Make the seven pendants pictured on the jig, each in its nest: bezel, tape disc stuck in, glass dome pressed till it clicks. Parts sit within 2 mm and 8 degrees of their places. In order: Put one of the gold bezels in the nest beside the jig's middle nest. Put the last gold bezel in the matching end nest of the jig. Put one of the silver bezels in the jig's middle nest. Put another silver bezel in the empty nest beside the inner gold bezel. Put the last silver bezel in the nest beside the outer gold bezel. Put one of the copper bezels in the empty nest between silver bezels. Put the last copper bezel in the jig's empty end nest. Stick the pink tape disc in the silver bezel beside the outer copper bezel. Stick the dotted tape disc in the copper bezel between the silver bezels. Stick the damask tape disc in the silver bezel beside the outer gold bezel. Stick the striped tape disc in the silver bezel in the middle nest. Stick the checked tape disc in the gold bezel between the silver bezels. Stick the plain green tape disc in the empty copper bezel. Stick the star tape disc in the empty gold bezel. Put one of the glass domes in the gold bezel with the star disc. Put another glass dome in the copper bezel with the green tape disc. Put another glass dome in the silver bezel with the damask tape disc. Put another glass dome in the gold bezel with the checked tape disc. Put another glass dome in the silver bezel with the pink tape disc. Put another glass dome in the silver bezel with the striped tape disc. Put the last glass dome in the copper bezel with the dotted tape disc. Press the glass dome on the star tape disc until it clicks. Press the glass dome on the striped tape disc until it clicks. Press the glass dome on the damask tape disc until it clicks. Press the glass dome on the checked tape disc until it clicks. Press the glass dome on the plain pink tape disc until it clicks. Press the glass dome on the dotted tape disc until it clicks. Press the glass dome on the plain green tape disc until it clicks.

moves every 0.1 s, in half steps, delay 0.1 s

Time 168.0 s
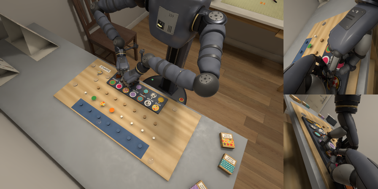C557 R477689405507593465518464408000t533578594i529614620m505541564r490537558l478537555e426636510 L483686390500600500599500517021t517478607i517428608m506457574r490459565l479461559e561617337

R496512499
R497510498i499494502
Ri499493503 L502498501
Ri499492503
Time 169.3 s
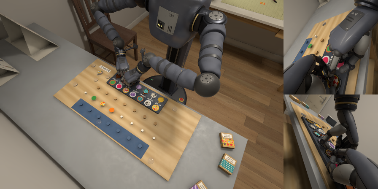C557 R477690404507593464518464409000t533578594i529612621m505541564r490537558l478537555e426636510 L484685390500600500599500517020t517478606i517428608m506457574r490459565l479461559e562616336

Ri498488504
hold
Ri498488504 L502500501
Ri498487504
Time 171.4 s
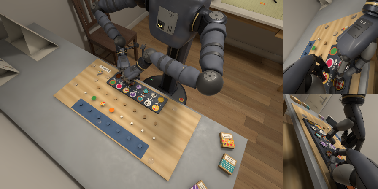C557 R478689406507593464517463409000t533578594i527606622m505541564r490537558l478537555e427636512 L485676390500600500599500517020t517478606i517428608m506457574r490459565l479461559e563610336

R502494491 L500490497e500494500
R505490484i501495502 L500500497e500500500
R505492484i502498501 L501504498
R503506490i501501501 L502506501
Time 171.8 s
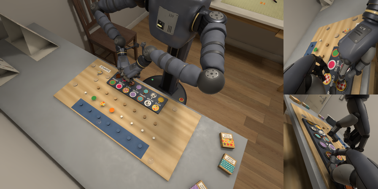C557 R479687404507594466517465408000t533578594i528602623m505541564r490537558l478537555e426636508 L485674390500600500599500517020t517478606i517428608m506457574r490459565l479461559e563610335

R501520498i501501500
R500524503i500502500
R499522502i501502500
R501512498i501501500
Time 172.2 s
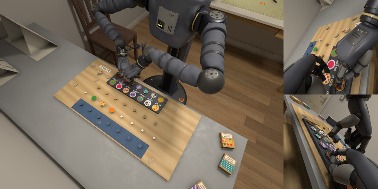C557 R479689404507593464518464409000t533578594i529608622m505541564r490537558l478537555e427638509 L485675391500600499599500517020t517478606i517428608m506457574r490459565l479461559e563610336

R506500499i501500500
R509496502
R511494506
R508490506i500498501
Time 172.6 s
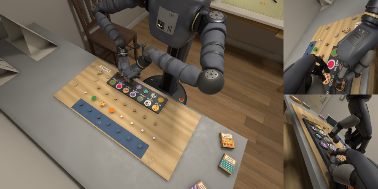C557 R480689404507594466517465408000t533578594i529610621m505541564r490537558l478537555e427638508 L485675390500600500599500517020t517478606i517428608m506457574r490459565l479461559e563610335

R502484504
R498476503i499500500
R494472501
R494474501
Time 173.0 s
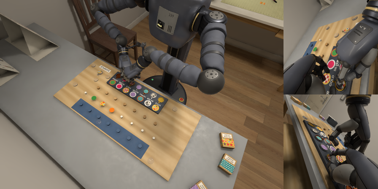C557 R480685405506594466518466408000t533578594i529609622m505541564r490537558l478537555e426635508 L485675390500600500599500517020t517478606i517428608m506457574r490459565l479461559e563610335

R499474502e492480497 L500500500
R502466501e489474494
R500456500e491472493
R500466500e494482498
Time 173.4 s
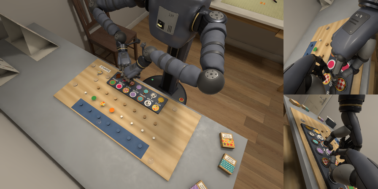C557 R480678406506594466518466408000t533578594i529609622m505541564r490537558l478537555e424630508 L485675390500600500599500517020t517478606i517428608m506457574r490459565l479461559e563610335

R500482500
hold
R498502499
R498506499
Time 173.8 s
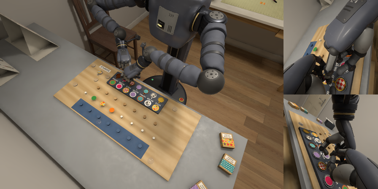C557 R480674406506594466518466408000t533578594i529609622m505541564r490537558l478537555e423629508 L485675390500600500599500517020t517478606i517428608m506457574r490459565l479461559e563610336

hold
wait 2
Rt500498503i499500500
Rt499485516i496500501m500500502r500500501
Rt494456531i491498502m501501505l500501501
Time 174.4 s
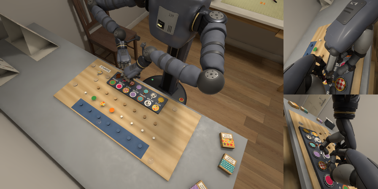C557 R480675405506594466518466408000t533577596i528609622m505541564r490537558l478537555e423629508 L485675390500600500599500517020t517478606i517428608m506457574r490459565l479461559e563610336

Rt489429528i489496502m501500506r500502505l501500501
Rt486428513m501502507r500501504l501501504
Rt487450500i495497501r500501504
Rt492474495i498499500m500503504
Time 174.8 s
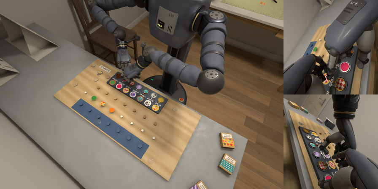C557 R480675405506594466518466408055t521504627i517606624m506542571r490539563l479538557e423629508 L485675390500600500599500517020t517478606i517428608m506457574r490459565l479461559e563610336

Rt496490497
Rr500501501l500501501
Lt504498501i500497502m500500501
Rr500501501 Lt525485503i499482508m499501515r500501507l500500501
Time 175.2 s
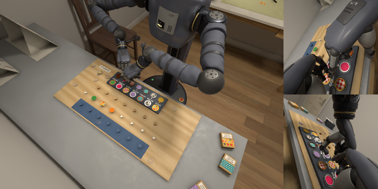C557 R480675405506594466518466408070t515488623i516603625m506544574r490539564l479539559e423629508 L485675390500600500599500517020t517478606i517428608m506457574r490459565l479461559e563610336

Rr500501501 Lt544466496i501454505m498471545r498493532l500501513
Lt545448483i504442494m497419544r493453553l492480540
Lt524440470i508454486m499398515r491408534l481438538
Lt498449469i508477488m500422487r491409503l480418511
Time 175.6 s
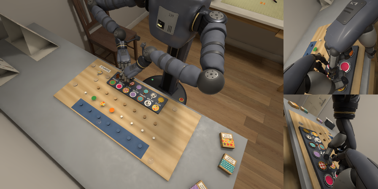C557 R480675405506594466518466408070t515488623i515603625m506544574r490540566l478539560e423629508 L485675390501600500599500517033t567438600i518375611m504407627r486437613l477455589e563610335

Rm500500501 Lt485464476i506491492r499444482l485439489
Ri502503499 Lt488479485i504497498m501493494r502482487l496480490
Ri503503499m499500503 Lt489491496i503506505m500525514r503505504l499497497
Lt480497503i503518514m500580512r504553517l503522512
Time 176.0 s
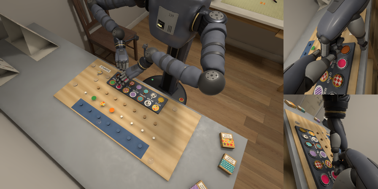C557 R477674405506594465516465408071t515488623i513604624m507544572r490540566l478539560e423628509 L487677391501600499599499514041t572413585i526360601m504352608r482362604l458383591e564611335

R522510505i503503499m499500503 Lt471503507i502522516m501603472r506595491l514563505
Ri503503499 Lt464505504i502517511m501577445r506587452l519577474
Ri504503499 Lt475504501m501530449r503547443l514555455
Rm500500499 Lt484499496i500508504m500504476r501510465l507517458
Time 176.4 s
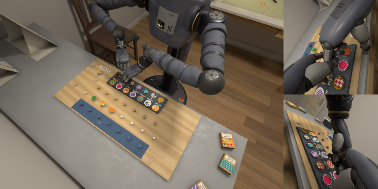C557 R479674405507594466516465408072t515488623i514606623m506544576r490540566l478539560e423629508 L485676391500600499599501515000t543423598i529383618m505460581r489461583l473458585e563610335

Lt491498497i499506503m500499491r501500490l503501484
Lt494498496m500499494r500499494l501499495
Ri503499501 Lt496499495m500499493r500499495l501499497
Lt497497493m500499494
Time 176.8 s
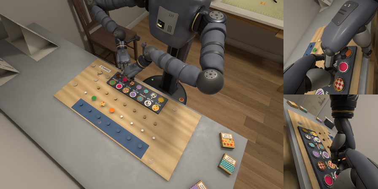C557 R480675405506594467517466407073t515488623i516609622m506544575r490540566l478539560e423629507 L485675391500600499599500516000t536426598i529390621m505460564r490463561l478463557e562610336

Ri502496501 Lt498497494m500499496
Ri501494502 Lt498495494m500499498
Lt497495494m500499498
Ri501493502 Lt497494494m500499499
Lt497494494
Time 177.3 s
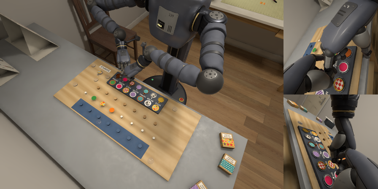C557 R479675405506594467517467407073t515488623i516607623m506544575r490540566l478539560e423629507 L485675391500600499599500516000t536425594i529390621m505457559r490463559l478462554e562610336

Ri501493502 Lt497493494m500500501
Rt500502501 Lt497493494m500501501
R505496507t500515501i500489502 L503498487t496494496m500501501
R505488507t500517499i500487502 L511496480m500501502
R497482500500498500500 L514496476t496494496m500501502
R485482490502496501500t500509493 L516500474t496495497m500501503
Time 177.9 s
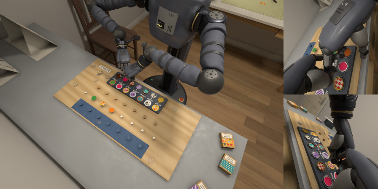C557 R480673405506594467517467407056t515503623i514605624m506544575r490540566l478539560e423628506 L486675390500600499599500516000t536422592i529390621m505458561r490463559l478462554e565610335

R461486472506492502500t501511486i500484498 L512502482t497496499m500501503
R436490452510490503500t501510486i499481493 L507504488t497499501m500501502
R417494437513490503500t501511489i497480488 Lt497500502
R398492422515494504500t501509495i495479485 L511506509t496501502
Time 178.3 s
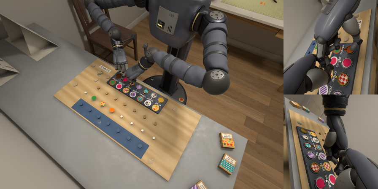C557 R473671398507596473526472408040t516515609i522597621m506544575r490540566l478539560e420619499 L486674386500600500598500519000t536416588i525388620m505460564r490463559l478462554e568609334

R384488411519498505500i492479488 Li504504502
R373486402525504504500i485479491 Lt493506507i508505502
R514500511500504497500t499492502i469486496 L502500501497502500500t491508509i512505503
Ri467482494 Lt491509510i515506503
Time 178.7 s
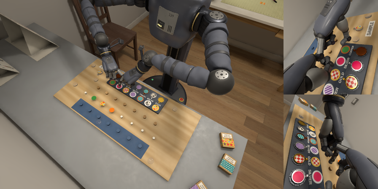C557 R462671388504597475543475413029t517523606i546591611m506544575r490540566l478539560e418612493 L484673382502599512596495528000t539413585i518387619m505460564r490463559l478462554e570608334

R531502532501514493500i466479493 L510502510488508503500t490510511i514506503
Ri466475491 L508504509t489511511i514508503
Ri478472489 Lt489511510i510505501
R478496495512514494500i495472490 Lt500504505i506504501
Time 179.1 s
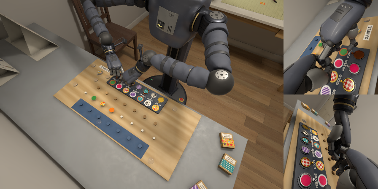C557 R469672393505596471542471414038t516514608i517591610m506544575r490540566l478539560e419616495 L483671383502599511596496527000t536417589i530391622m505460564r490463559l478462554e569608334

Ri499472491 Lt501507510
Ri500474491 Lt501507510
Ri500476492 L519512502t502507509
Ri500477491 Lt502507509
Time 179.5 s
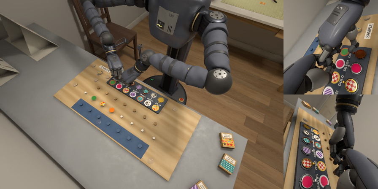C557 R469672392504596473542474413033t516514608i515582609m506542573r490540566l478539560e419615494 L483672383503600509597495525000t541418589i534390621m505460564r490463559l478462554e568608334

Lt502507509
Rm500502502 Lt503507509
Ri499486494 Lt503507509
Ri498488495 Lt503507509
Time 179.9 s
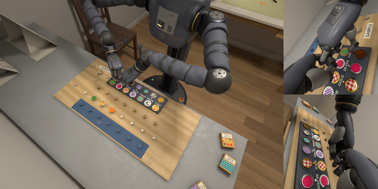C557 R469672392504597475541475412028t516514608i517572606m506543574r490540566l478539560e419615494 L483672382502600508597496525000t547419588i534390621m505460564r490463559l478462554e568608334

Ri497491496 Lt503507509
Ri496493497m501502501 Lt504507509
Ri495495498 Lt504508509
Ri494497499 Lt504508508
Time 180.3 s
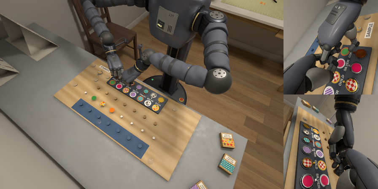C557 R469672393504597475541476412028t516514608i517570606m506544574r490540566l478539560e419615494 L483672382502600507597496526000t551419589i535389621m505460564r490463559l478462554e568608334

Ri494498499m500500501 Lt504508508
Ri493499499 Lt504508508
Ri492501499 Lt504507506
Ri491503500 Lt503507505
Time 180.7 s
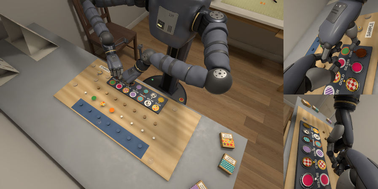C557 R468672393504597476540476412028t516514608i517570607m507545575r490540566l478539560e419615495 L484672382502600507596496526000t555427597i535388620m505460564r490463559l478462554e568608334

Ri491505500m500499499 Lt503506504
Ri490506499 Lt502506503
Ri490507499 Lt502505503
Ri490507498 Lt502505502
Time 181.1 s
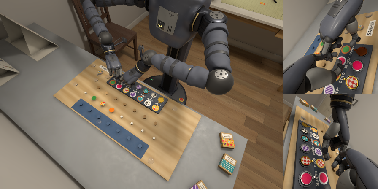C557 R466672393505597474538474411029t516514608i516573609m507544575r490540566l478539560e419614496 L485673382502600507596496527000t559434601i533394623m505460564r490463559l478462554e570609334

Ri489507498 Lt501504502
R503500500i489507498 L499498504t501504501
R502498507i489506499 L499498502497504500500t501504501
R497496513 L501496498t501504501
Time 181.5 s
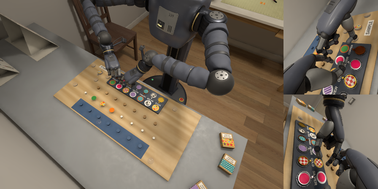C557 R465672393506597475536474410032t516514608i515579608m507544574r490540566l478539560e419614497 L486673382501600507597497526000t560439603i533397624m505460564r490463559l478462554e570609334

R492494517 L504494495t501504501
R481492518i492499498 L509492492t501504501
R471492518i499496500 L514490488t502504501
R462492513i501495500 L516488490t502505501
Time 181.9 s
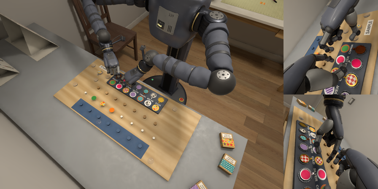C557 R462670396506597475536474410035t516514608i515585609m507544574r490540566l478539560e419612502 L487672381501600506597497525001t561444605i536395623m505460564r490463559l478462554e573608333

R459494506 L517490491t502505501
R467496500 L513492493t502505501
R484498498i500499500 Lt502505501
Lt502505501
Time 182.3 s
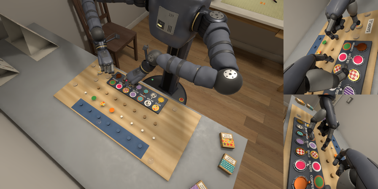C557 R455669398506597475536474410032t516514608i515580609m507544574r490540566l478539560e419610504 L490670379501600506597497525007t564449606i536395623m505460564r490463559l478462554e577607333

Lt502505501
Lt502505501
L500500500t474478495i494495498
Lt468470490
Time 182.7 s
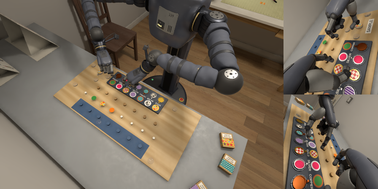C557 R455669398506597475536475410032t516514608i515580609m507544574r490540566l478539560e419610504 L490670379501600506597497525012t566455607i536395623m505460564r490463559l478462554e577607333

Lt472472488i494496499
Lt489486491
Lt497494494
Lt499497497
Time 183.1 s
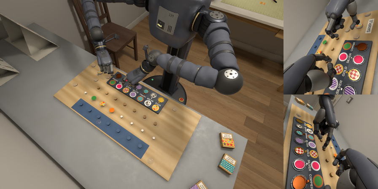C557 R455669397506597475536475410032t516514608i515580609m507544574r490540566l478539560e419610504 L490670379501600506597497525000t533424597i529390621m505460564r490463559l478462554e577607333

hold
hold
hold
R492502488504500501500t501505498i501495498 L500502513499500504500
R480506471506498502500 L500506528495498509500
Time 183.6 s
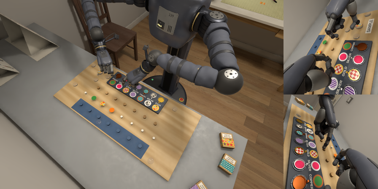C557 R455669397506597476536475410032t516514608i515579609m507544574r490540566l478539560e419610503 L490670379501600506597498525000t533422594i529390622m505460564r490463559l478462554e576607333

R462512445510496503500 L501512550493494515500e467528507
R447518425516496505500t501505499i501495500 L501516570489494520500
R439522413518496506500t500504500e502506397 L500522584489494524500
R437528409518496506500t500503500i500496500e510510391 L500528587487492526500
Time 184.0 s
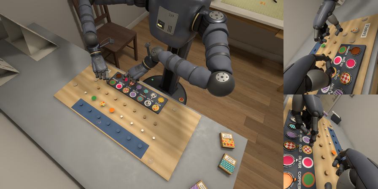C557 R446672385504599485539485409022t517521606i517573608m507544574r490540566l478539560e418611486 L490673391489599499595511528000t533422594i529390622m505460564r490463559l478462554e566617335

R438532410518496506500e520516388 L501530585487492526500
R444532420516496505500t500501500e527522399 L501530580489494524500
R459528442512496504500t500499499i500498499m500500499e526520419 L500526558491496518500
R475524464508498503500t500501500i500499500m499500500e520514449 L500522536494496511500
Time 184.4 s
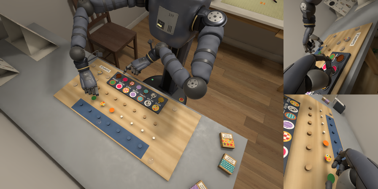C557 R433679367501600498543498410019t517523606i517570608m507544574r490540566l478539560e423615464 L489679408471595490590530531000t533422594i529390622m505460564r490463559l478462554e551633345

R487516484t500501500i500498500 L499514517
R495510496i500501500 L501510506499500502500
Ri500501500
L500502500
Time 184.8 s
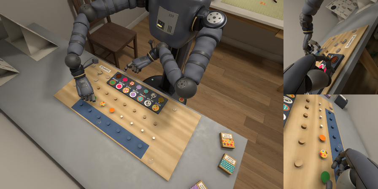C557 R431682364500600500543500410017t516524606i517569607m506543574r490540566l478539560e425616461 L489682411468594488589534531000t533422594i529390622m505460564r490463559l478462554e549637347

hold
R499500502
hold
hold
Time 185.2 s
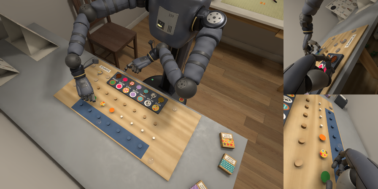C557 R430682364500600500543500410018t516524606i517570607m506544574r490540566l478539560e425616461 L489682411468594488589534531000t533422594i529390622m505460564r490463559l478462554e549637347

R499512502
R498524503499500502500
R500526503
R502520501
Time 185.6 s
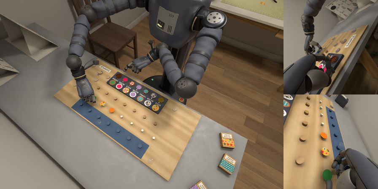C557 R430685365500600500543500410018t516524606i517570607m506544574r490540566l478539560e425618461 L489682411468594488589534531000t533422594i529390622m505460564r490463559l478462554e549637347

R500510500
hold
hold
Rt501504500i500496500
Rt501505500i500495500
